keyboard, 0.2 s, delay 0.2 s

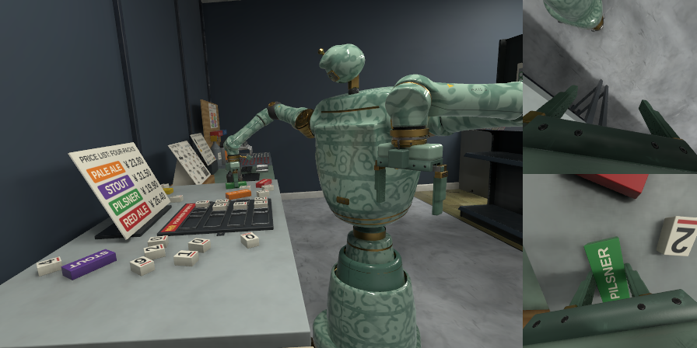R -157 317 1516, 1 100 0, 18 0 -98, 49. L 290 186 586, -1 100 0, 55 1 -83, 110. Base. Camera 1188, -1 18 98, 100 7 0

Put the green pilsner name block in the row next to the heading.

R> a1 r23 s5 q1 x14
